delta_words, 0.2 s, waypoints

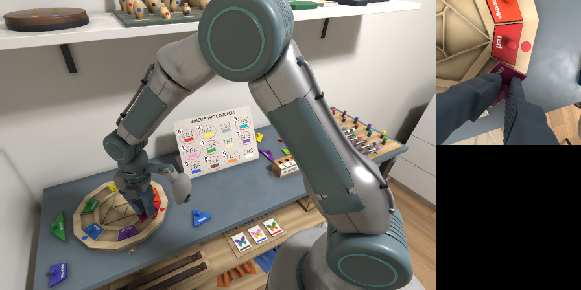R -200 578 455, 4 100 0, 98 -4 -18, 11. Base. Camera 1467, 0 59 80, 100 -1 0

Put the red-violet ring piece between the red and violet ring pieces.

R left 15 down 15 near 5 ccw 8 close 2 B500500500
